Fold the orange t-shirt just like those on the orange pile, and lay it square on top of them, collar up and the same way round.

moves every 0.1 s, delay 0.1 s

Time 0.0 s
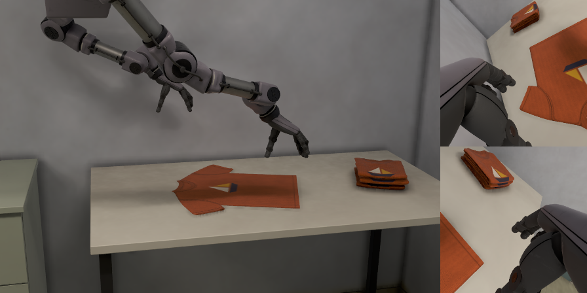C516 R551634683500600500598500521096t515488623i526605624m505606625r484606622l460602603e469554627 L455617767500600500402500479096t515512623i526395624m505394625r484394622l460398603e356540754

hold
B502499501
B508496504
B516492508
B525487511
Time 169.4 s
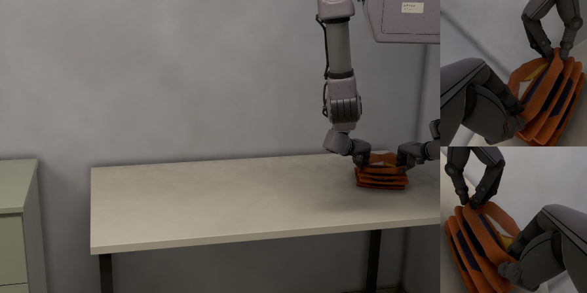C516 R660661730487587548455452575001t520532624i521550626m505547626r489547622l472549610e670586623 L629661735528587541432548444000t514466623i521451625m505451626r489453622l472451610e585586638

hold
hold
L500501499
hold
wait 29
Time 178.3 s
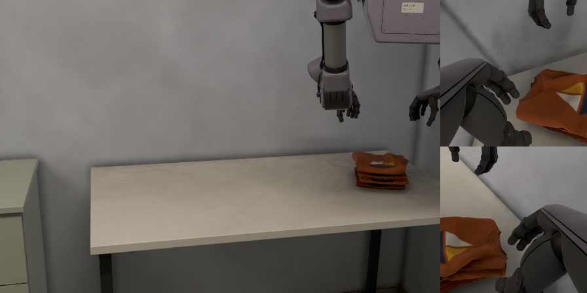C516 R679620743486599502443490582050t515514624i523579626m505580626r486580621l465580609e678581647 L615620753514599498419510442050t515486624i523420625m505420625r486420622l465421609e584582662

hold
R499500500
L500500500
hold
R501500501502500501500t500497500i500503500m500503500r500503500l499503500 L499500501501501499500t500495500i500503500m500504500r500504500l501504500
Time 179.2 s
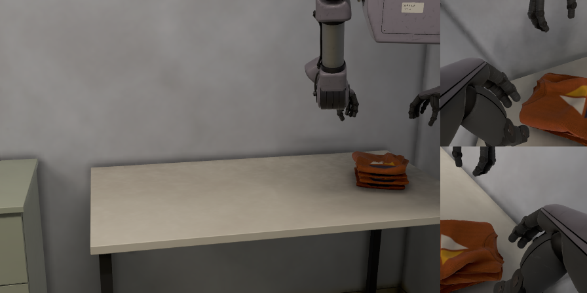C516 R680619744482598508442483579064t515507625i524587626m505587626r486587621l464586610e681582647 L615619755519598501418517445033t515476624i523428625m505429626r487428622l467429609e582582663

R507497507511498507500l499503499 L496496509507504491500t500499500i500502500m500501500r501506500l501505500
R507497507512498508500 L497496510507504490500t501489497i499507498m500504499r501506500l501504500
R507497507512498508500 L497497510508504490500t500499500i500503500m500503500r500502500l500501500
R507497508512497508500 L496496511508504490500t500498500i500504500m500505500r500502500
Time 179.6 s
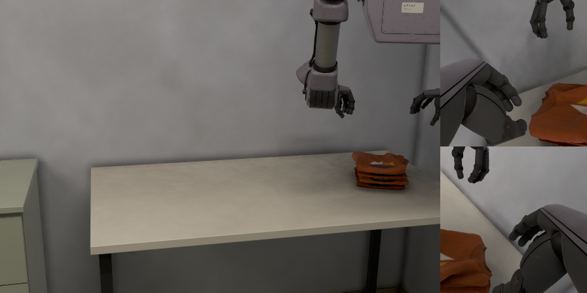C516 R683618748472593523442464573069t515504624i524589626m505589626r485589621l463589609e689582644 L614618760532594509418532452016t515467623i522437625m505435625r488438622l469437609e574581665

R507496509512497508500 L496496510508505490500t500503501i500498501m500501500l500501500
R507496509512498508500 L496496510508505489500t501489497i500505498m500503498
R507497508512498508500 L496497510507504490500t500500501i500501500m500501500
R506498507511498508500 L496497510506504491500t500499500i500501500
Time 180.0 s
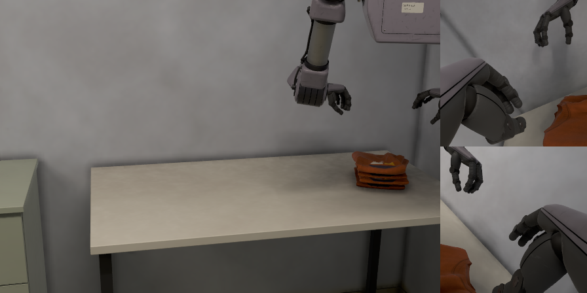C516 R685616752460584537445446563070t515504624i524589626m505589626r485589621l463590609e698581643 L613616764547587517422550463009t516464623i522440624m505439624r488439622l469438609e566580669

R507497507511498507500 L497497509506504491500t500496499i500503500m500502500
R505497506509498506500 L497498507506503492500t500501500i500499500m500499500
R504498505507498505500 L497498506505503494500t500502501i500499500m500500501
R503499504506498504500 L498499505503502495500i500498501m500499501
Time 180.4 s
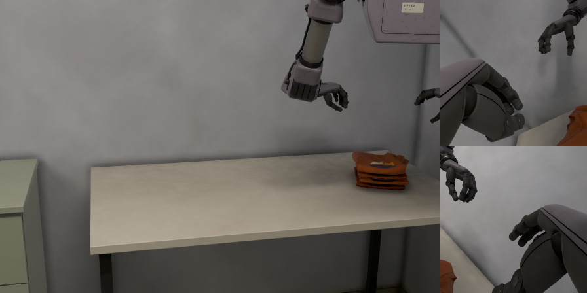C516 R687615755452574547449432553070t515504624i524589626m505589626r485589621l463590609e704579645 L612615768558579522426561471008t515463623i522441625m505440625r488439622l469439609e562577674

R502499502
hold
hold
hold
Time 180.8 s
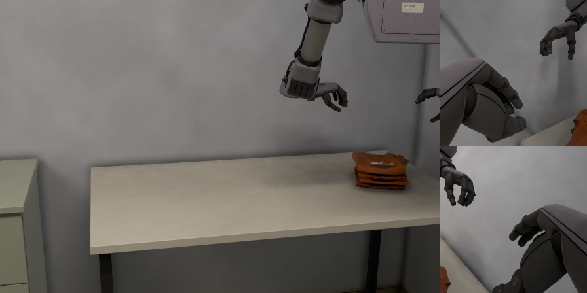C516 R688614756449570550450429549070t515504624i524589626m505589626r485589621l463590609e706578647 L612614769560577522428564473012t515466625i522439626m505439626r488439622l469439609e560576676

R500501500 L501501500
R500505500e499506500 L500505500e500505500
R500511500e499512500 L500511500e500512500
R499517500e499519500 L500517500e500518500
R500522500e499521500 L500522500e500521500
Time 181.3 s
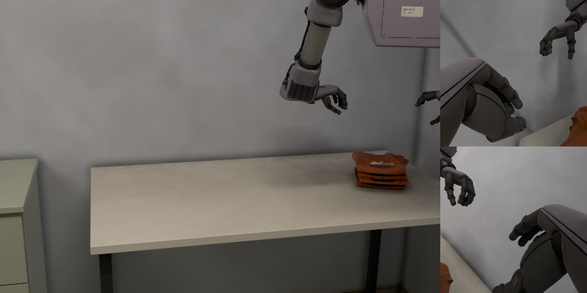C516 R688618756449570550450429549070t515504624i524589626m505589626r485589621l463590609e706580647 L612617769560577522428564473012t515466625i522440626m505439626r488439622l469439609e561578676

R500527500e500522501 L500527500e501522501
R500525500e500521501 L500526500e500521501
R500525500e500521501 L500525500e500521501
R500523500e500521500 L500522500e500521500
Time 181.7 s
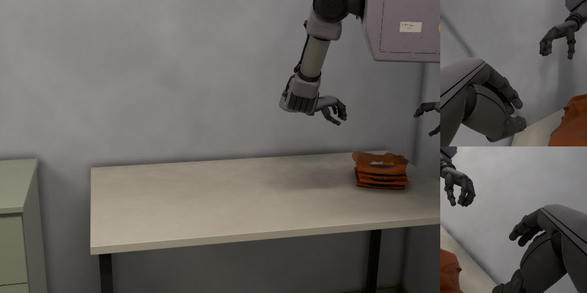C516 R688628756449570550450429549070t515504624i524589626m505589626r485589621l463590609e706589647 L612629769560577522428564473012t515466625i522440626m505439626r488439622l469439609e561587677

R500520500e500521499 L500519500e500521500
R500519501e500521499 L500519500e500521500
R500521500e500522500 L500522500e500522500
R500521500e500522500 L500522500e500521500
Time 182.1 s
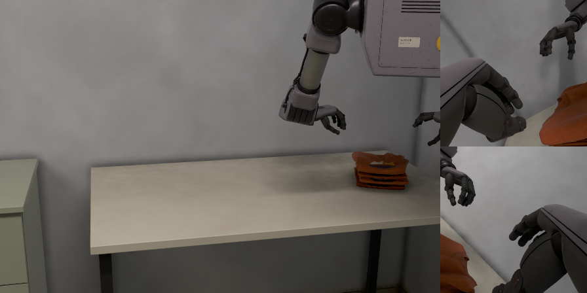C516 R688637756449570550450429549070t515504624i524589626m505589626r485589621l463590609e706598647 L612637769560577522428564473012t515466625i522440626m505439626r488439622l469439609e561596677

R500522500e500522499 L500521500e500522500
R500521500e500522499 L500520500e500522500
R500521500e500521500 L500521500e500521500
R500522500e500521500 L500522500e500521500
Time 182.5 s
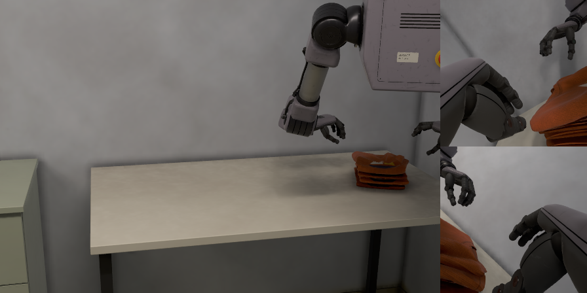C516 R688646756449570550450429549070t515504624i524589626m505589626r485589621l463590609e706607647 L612646769560577522428564473012t515466625i522440626m505439626r488439622l469439609e561605676

R500522500e500522500 L500522500e500522500
R500520500e500522499 L500521500e500522500
R500519500e500522499 L500519500e499521499
R501516500e500522498 L500515500e499522498
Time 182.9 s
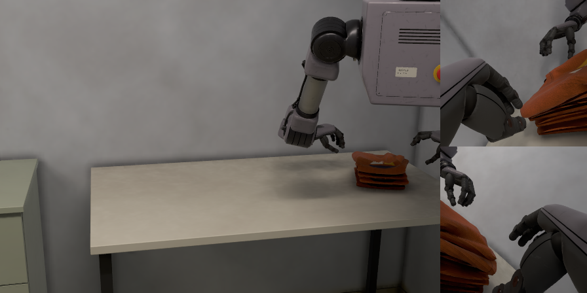C516 R688656756449570550450429549070t515504624i524589626m505589626r485589621l463590609e706616647 L612656769560577522428564473012t515466625i522440626m505439626r488439622l469439609e561614677

R500510500e500517498 L500510500e499517498
R500504500
hold
hold
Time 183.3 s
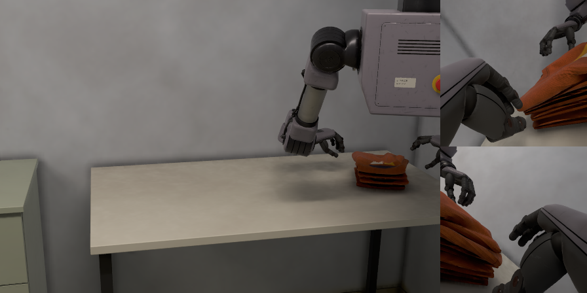C516 R688659756449570550450429549070t515504624i524589626m505589626r485589621l463590609e706623647 L612659769560577522428564473012t515466625i522440626m505439626r488439622l469439609e561621676

hold
hold
R498501502t500502500i500499500m500498500r500497500l501496501 L503500502501500499500t500502500i500499500m500499500r500499500l500499500
R496502504t500506500i500496500m500495500r500495500l501493501 L507499504t500505500i500495500m500496500r500496500l499495500
R494502506500499500500t500509500i499492500r500495500 L509498505501500499500t500508500i501492500m500492500r499492500l498492500
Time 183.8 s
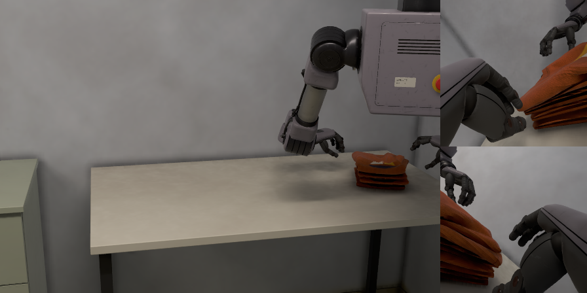C516 R687659756449570550450429549069t515504624i524589626m505589626r485589621l463589609e706623647 L612659769561576522429565473012t515467625i522439626m505439626r488439622l469438609e561621676

R493502507t500505500i500496500m500495500r500495500l501496500 L511498506501500498500t500510500i501490500m500490500r499491500l498491500
R493503508500499500500t500504500i500496500m500495500r500495500l501497500 L512498507t500511500i501489500m500489500r499490500l498490500
R492503508500499500500i500499500m500499500 L513498507501500498500t500510500i501491500m500491500r499491500l498491500
R492502508500499500500t501511499i500494499m500498499 L513498507501500498500
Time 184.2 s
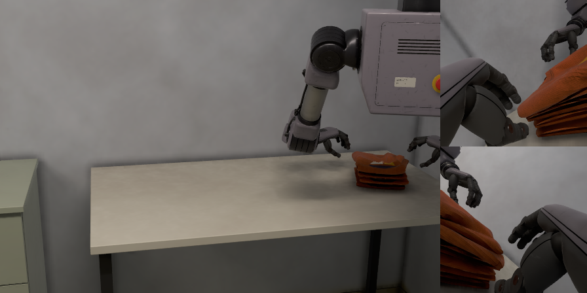C516 R684660759449570549449429549056t515511624i524583626m505583626r486582621l465582610e704622651 L617658772563575523430567474033t515477625i523429626m505429626r487429622l467428609e564620679

R492503507500498500500t500501500i500498500m500498500 L513498507501500498500
R492503507t500505500i500497500m500497500 L513498507501500498500t500501500
R493503507t499497500i500501500 L512498507501500498500
R494502506500499499500t500498500 L510498505500500498500
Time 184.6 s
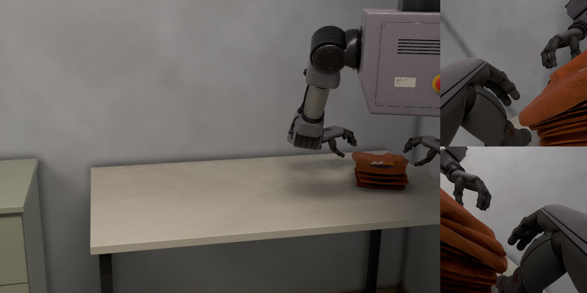C516 R681661762447570548448429547048t515516624i523579625m505580625r486580621l465580610e702620656 L623657775565572524432569475045t515483625i523423626m505423626r487423622l466422609e568618683

R495502505 L508498504
L505499502
R499501501
hold
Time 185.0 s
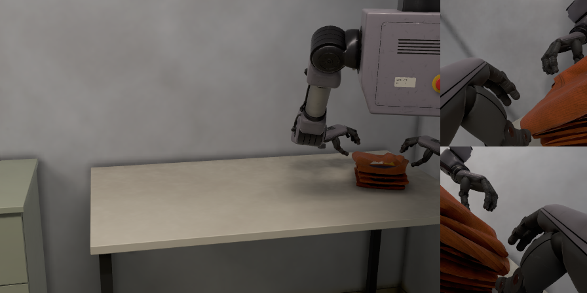C516 R679662764447571547447429547049t515515624i523579625m505579625r486580621l465580610e701618659 L626656776566571524433570476045t515483625i523423626m505423626r487423622l466422609e570616685

hold
hold
R499500501 L501500500
R498499501 L502501500
R497499501 L503501500501500499500
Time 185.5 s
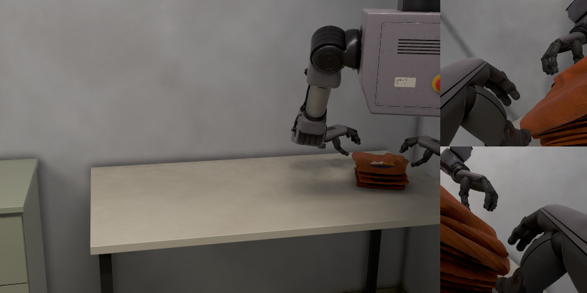C516 R679662764448571547447429547049t515515624i523579625m505579625r486580621l465580610e700618659 L626656776566571524433570475045t515483625i523423626m505423626r487423622l466422609e570616685

R497499500 L503501500
R496499500 L504501499
R496499500 L504501500
R496498501499500501500 L504502500
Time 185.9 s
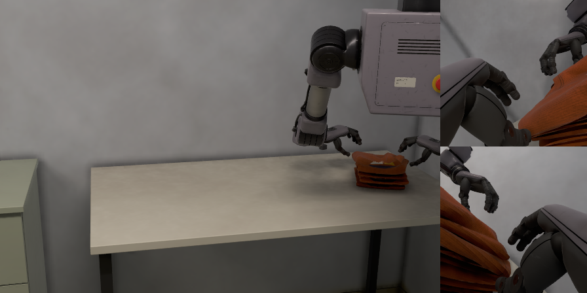C516 R678662765448571547447429547049t515515624i523579625m505579625r486580621l465580610e699619659 L628657776567570525434571476045t515483625i523423626m505423626r487423622l466422609e571616685

R496498501 L504502500
R496497501 L505503499
R496497501 L505504500
R496496501 L504504500
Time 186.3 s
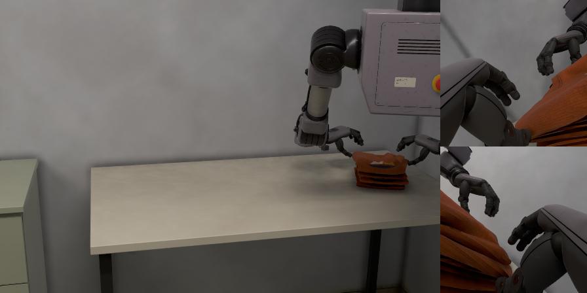C516 R676661765447571547448429548049t515515624i523579625m505579625r486580621l465580610e698619659 L630658776567570525434571476045t515483625i523423626m505423626r487423622l466422609e572616685

R496496501 L504503500
R496497501 L504503499
R496497501 L505503499
R495497501 L505501499
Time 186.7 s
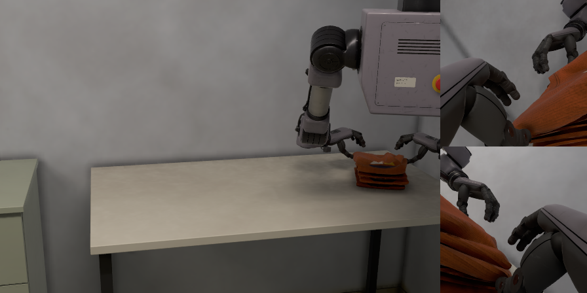C516 R674659765447571547448429548049t515514624i523579625m505579625r486580621l465580610e697620658 L631659776567570525434571476045t515483625i523423626m505423626r487423622l466422609e574615686

R495498501 L505500500
R495499501 L505500499
R496499501 L506500499
R496499501 L506500499
